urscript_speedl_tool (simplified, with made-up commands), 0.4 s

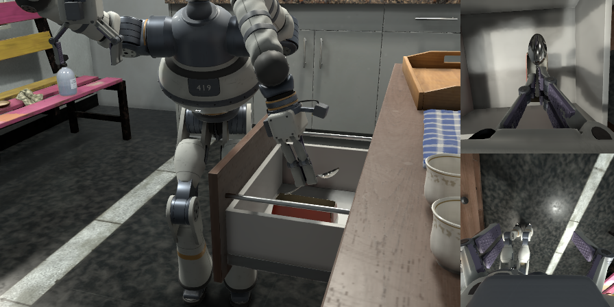R -323 215 1116, 0 100 0, -99 0 12, 120. L 142 425 942, 30 95 -13, -40 0 -92, 5. Camera 562, -1 37 93, 100 3 0

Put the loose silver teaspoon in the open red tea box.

right: speedl(in_tool([0.000, 0.000, 0.000, 0.00, 0.00, 0.00]), a=5)
right: rq_move(0)
left: speedl(in_tool([-0.065, 0.000, 0.112, 0.01, 0.00, 0.00]), a=5)
left: rq_move(255)
